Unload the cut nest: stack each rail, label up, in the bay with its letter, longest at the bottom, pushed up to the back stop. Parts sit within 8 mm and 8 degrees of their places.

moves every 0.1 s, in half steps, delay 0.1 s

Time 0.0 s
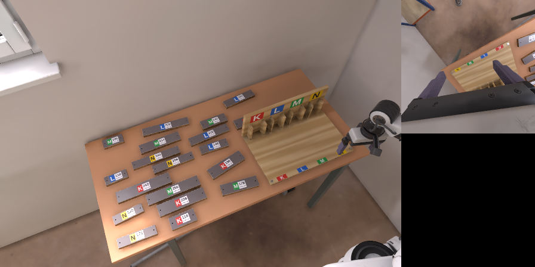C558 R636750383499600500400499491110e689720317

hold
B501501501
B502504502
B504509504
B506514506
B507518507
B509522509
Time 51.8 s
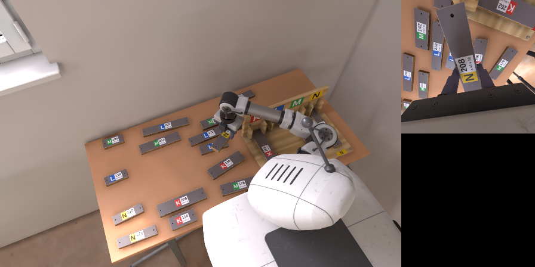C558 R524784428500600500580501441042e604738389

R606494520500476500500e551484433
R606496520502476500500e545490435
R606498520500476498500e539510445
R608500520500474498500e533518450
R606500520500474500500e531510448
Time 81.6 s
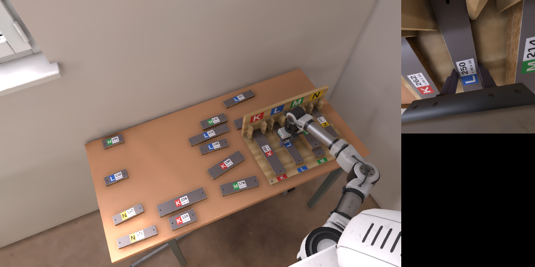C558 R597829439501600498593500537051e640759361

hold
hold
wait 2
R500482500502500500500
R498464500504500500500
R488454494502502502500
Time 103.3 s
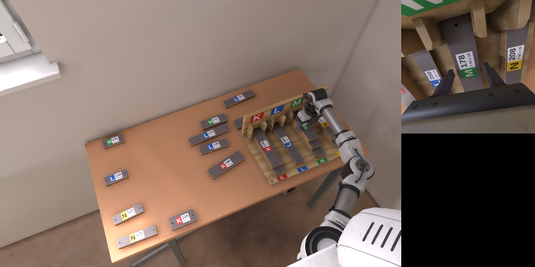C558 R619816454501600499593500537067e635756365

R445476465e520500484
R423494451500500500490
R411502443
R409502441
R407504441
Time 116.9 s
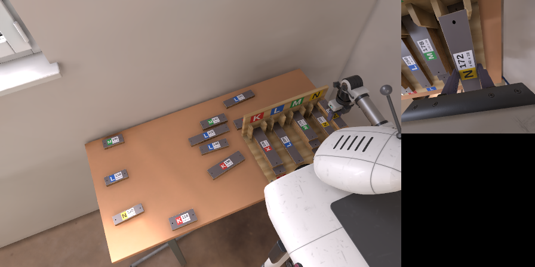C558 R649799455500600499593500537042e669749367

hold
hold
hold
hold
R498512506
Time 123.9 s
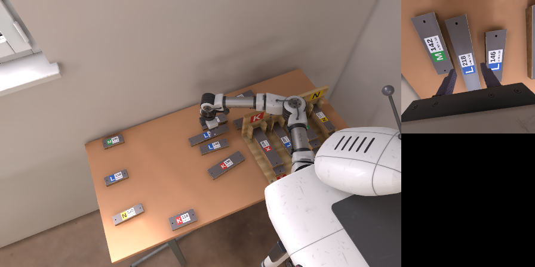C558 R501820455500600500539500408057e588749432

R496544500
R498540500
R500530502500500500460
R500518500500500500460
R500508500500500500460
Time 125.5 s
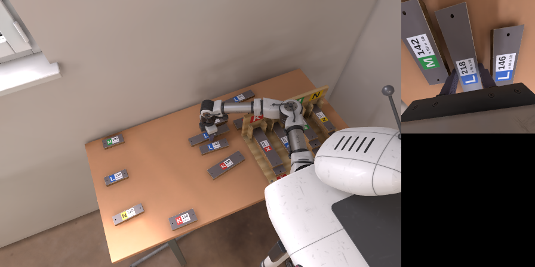C558 R500831455500600500540500408046e586754432

R510436498500496500500
R520418494500490500500
R534410490500484500500
R546408489500480500500
R552408487500478500500
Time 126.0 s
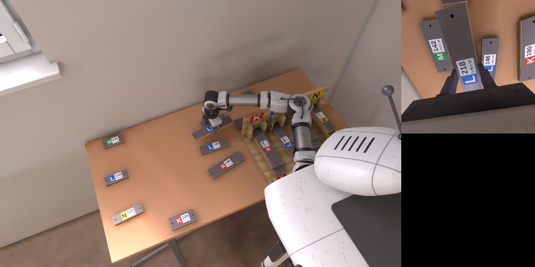C558 R506812454500600501548501412046e592745432

R552410487498476498500
R552412487498476498500
R556416485500474500500
R566428483500470500500e562476475
R576444483498468498500
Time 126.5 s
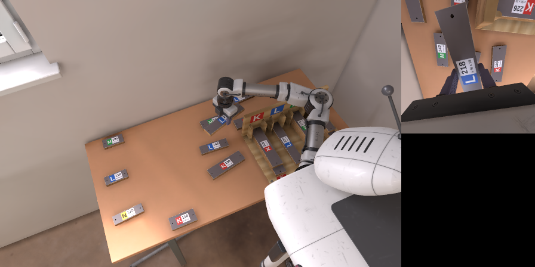C558 R521788450500600501567501426046e607732427

R580468483498466498500
R580486481500464500500
R580496479500464500500
R580500481498464500500
R578502481498464498500
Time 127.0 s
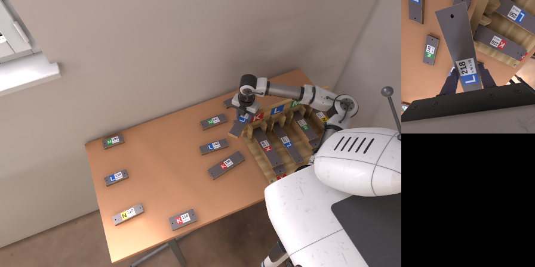C558 R542781445500600501587501452046e626731418

R580500481500464498500
R580498481500464500500
R580500481498464500500
R580500481498464498500
R580502481500466498500e559494433
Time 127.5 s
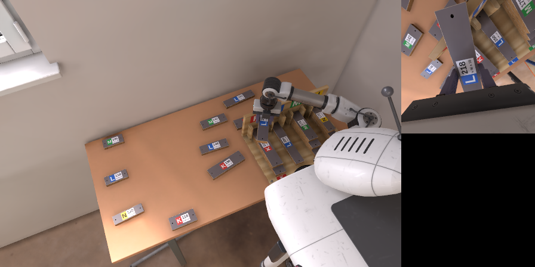C558 R565781440500600500599500484046e645736405

R578502481500466500500e555490429
R578506481500464500500
R580520481498464500500
R578538483498464500500
R572558483500468500500
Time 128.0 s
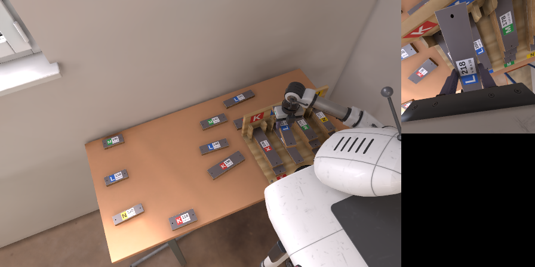C558 R586785435500600500598500517046e660739387

R562574485500472500500
R544582489500480500500
R526580494500488498500
R512564498500494498500
R504542500
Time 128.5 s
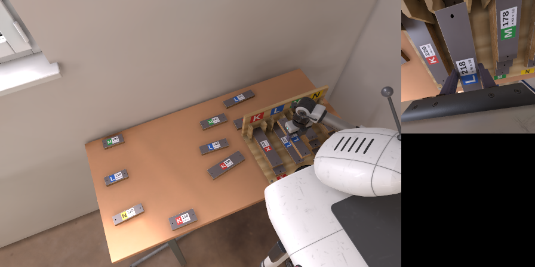C558 R599805432500600500593500536046e667753373

R502520500
hold
hold
hold
R496512510
R490526520
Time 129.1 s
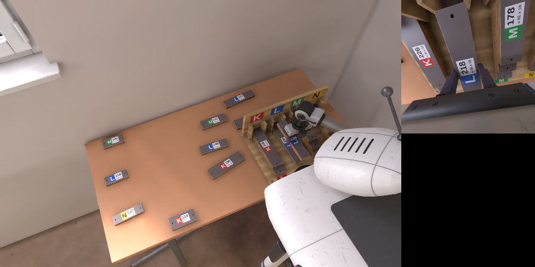C558 R599809432500600500593500537046e667755372

R486540532
R483548538
R485546536
R488536530e488524524
R492520520e492520514
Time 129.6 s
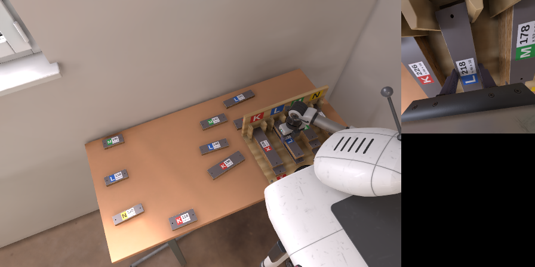C558 R596820440501600499593500537046e664760380

R496510512502500502515e496512504
hold
hold
R498500502
hold
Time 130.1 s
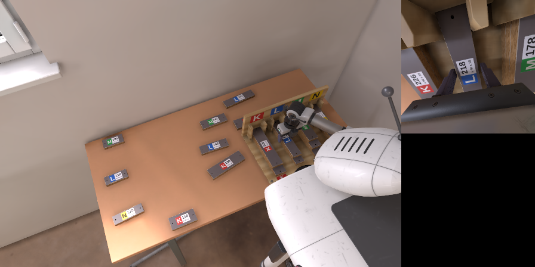C558 R595823443500600500593500537061e662763382

hold
hold
R500482500
R500464498
R492454496500506498500
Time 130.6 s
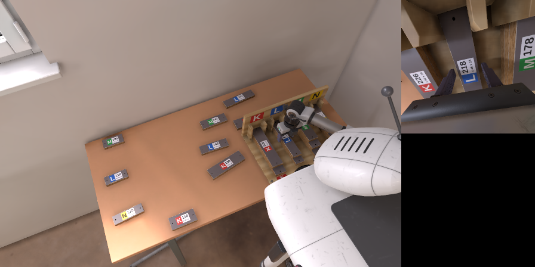C558 R595821443500600500593500537061e662762382

R480456492500512498500
R462474483498518500500
R448492477500526502510
R438500475500532500500
R432500473500536500500
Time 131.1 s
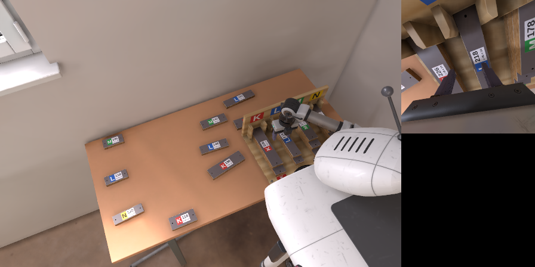C558 R585813439500600501598500520061e661758387

R430500471500536500500
R430500469500536500500e467510546
R430502469500538500500e463512547
R430502471500538502500e457512547
R430500471500536502500
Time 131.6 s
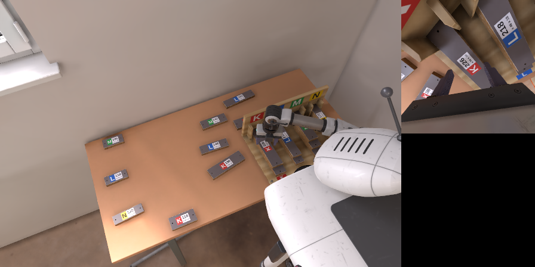C558 R566814431501600501599500486071e652760399

R430500471500536500500
R430502471500538500500
R430502471500538500500
R430504471500536502500
R430504471500536502500e435514543
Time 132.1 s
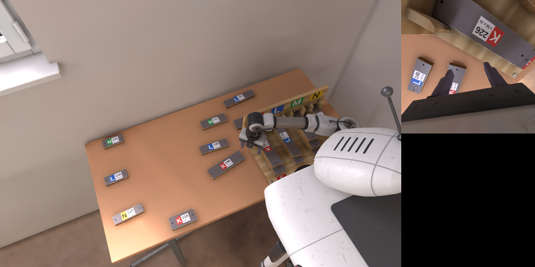C558 R547814423501600500588500453071e638761412

R430504471500536500500e429514543
R430504471500536500500
R430504473500536502500
R432504473500536502500
R440502475500532500500
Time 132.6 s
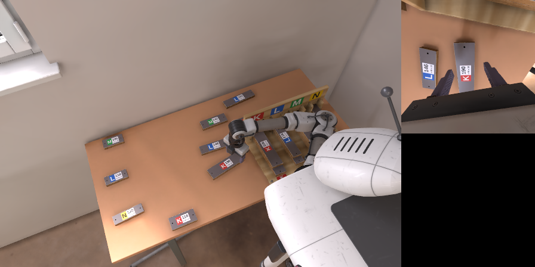C558 R528815415500600500568500426071e620763423

R452504479500526500500
R470514488500516502500
R486520494500508502500
R496514500
hold
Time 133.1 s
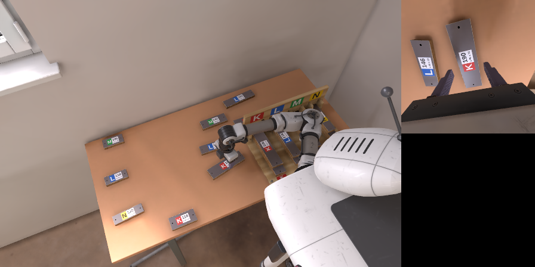C558 R519818411500600500554500416071e608765428

hold
R500500500
R500502500
R498516498
R498530498
R498540500
R498544500
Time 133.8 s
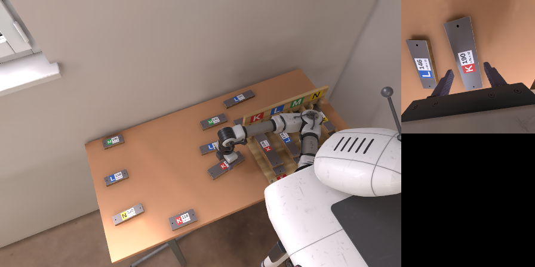C558 R518822411500600500554500416071e608767427

R498538500
R500530500500500500460e500518496
R500518500500500500460e500516496
R500508500500500500460
R500502500500500500460
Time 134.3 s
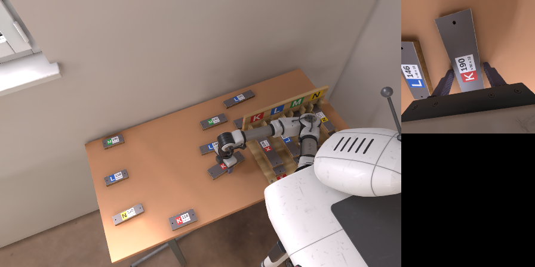C558 R518831411500600500554500416062e608772426

R500502500500500500490
R500502500500500500490
R500502500500500500490
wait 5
R500484500
R502464500500498500500
R508446500500494500500
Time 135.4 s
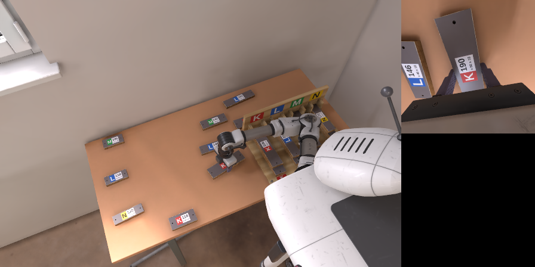C558 R518829411500600500554500416056e608772426

R518440502500488500500
R532444506500478500500
R542452511500468498500
R548456511500464498500
R550456511500464500500
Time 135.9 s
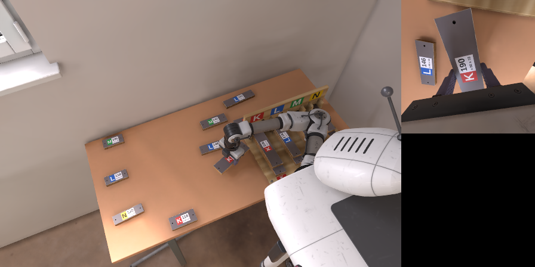C558 R526814413500600500570500428056e614763426

R552456511500464500500
R552456513500464498500
R550460513500464498500e552456475
R550462511498464498500e552452473
R550468511498464500500e550468467
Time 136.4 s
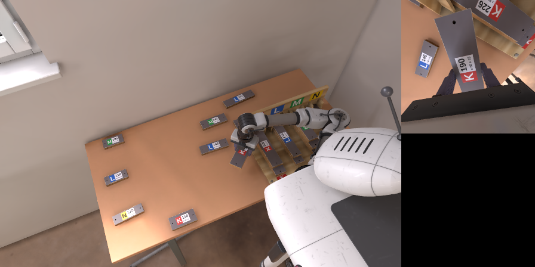C558 R540803416500600501590500456056e628755420

R550476511500464500500e546492467
R550484513500464500500e546502469
R550492513500464500500e545500463
R550496513500464500500e543490461
R550498511500464498500e545478459
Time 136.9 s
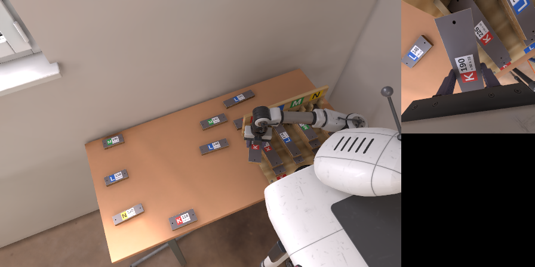C558 R553798419500600500599500489056e642751410

R550500511500462498500e545480457
R550500511500462500500
R550500513500464500500
R548504513500466500500
R540518511500472500500
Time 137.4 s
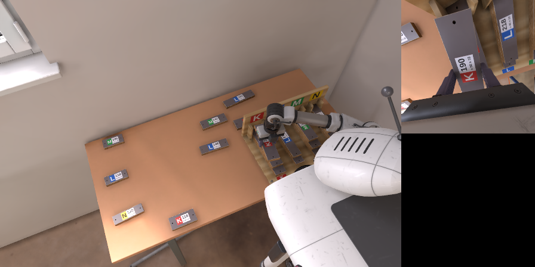C558 R567798423500600500597500523056e653750398

R530534506500478500500
R516540504500488500500
R506536502500496500500
R500522500
hold
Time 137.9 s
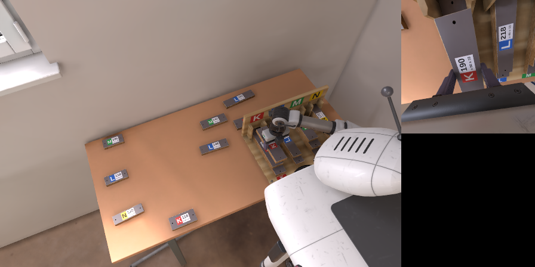C558 R573807424500600500593500536056e657755392

hold
hold
R496510510
R492522522
R486534532
R483540536
